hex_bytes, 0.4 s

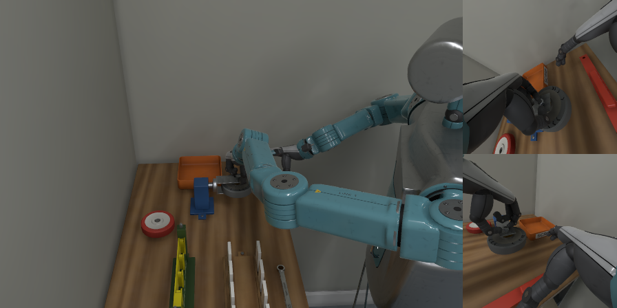R 118 785 1085, -46 80 -38, -68 -5 73, 96, tips 15 -36 107, 21 130 107, 4 130 108. L 19 760 1036, -1 100 0, 48 1 -88, 5, tips 17 -33 107, 18 -63 109, 7 -43 74. Base. Camera 1745, 0 54 84, 100 0 0

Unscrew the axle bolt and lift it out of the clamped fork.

8008008008008008000008008008008008008008008008008A3787804800800800F66800800800800800800800800800800800800
